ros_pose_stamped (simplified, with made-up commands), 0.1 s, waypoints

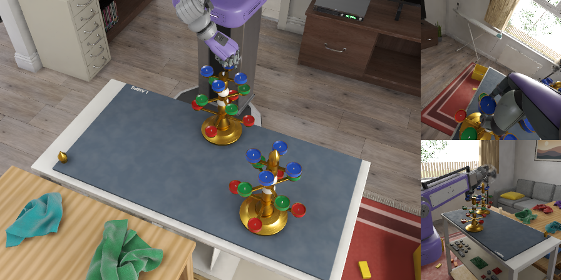R 458 362 285, -19 -2 -98, -8 100 -1, 17, tips 15 20 122, 15 71 123, 7 32 70, -8 29 64, -17 31 57. Base. Camera 1416 889 1163, -55 -35 -76, -53 85 0
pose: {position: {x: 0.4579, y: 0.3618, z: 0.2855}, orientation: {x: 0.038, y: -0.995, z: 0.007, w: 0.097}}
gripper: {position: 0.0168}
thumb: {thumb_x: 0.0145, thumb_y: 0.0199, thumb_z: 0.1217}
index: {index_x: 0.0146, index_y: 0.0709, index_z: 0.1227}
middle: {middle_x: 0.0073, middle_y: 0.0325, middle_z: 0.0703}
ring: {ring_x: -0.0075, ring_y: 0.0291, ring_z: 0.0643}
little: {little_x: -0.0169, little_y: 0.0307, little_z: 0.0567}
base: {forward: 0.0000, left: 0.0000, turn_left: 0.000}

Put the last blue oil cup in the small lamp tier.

pose: {position: {x: 0.4575, y: 0.3619, z: 0.2865}, orientation: {x: 0.037, y: -0.995, z: 0.007, w: 0.097}}
gripper: {position: 0.0026}
thumb: {thumb_x: 0.0140, thumb_y: 0.0240, thumb_z: 0.1212}
index: {index_x: 0.0151, index_y: 0.0664, index_z: 0.1222}
middle: {middle_x: 0.0072, middle_y: 0.0324, middle_z: 0.0706}
ring: {ring_x: -0.0077, ring_y: 0.0292, ring_z: 0.0642}
little: {little_x: -0.0161, little_y: 0.0308, little_z: 0.0570}
base: {forward: -0.0001, left: 0.0002, turn_left: 0.000}
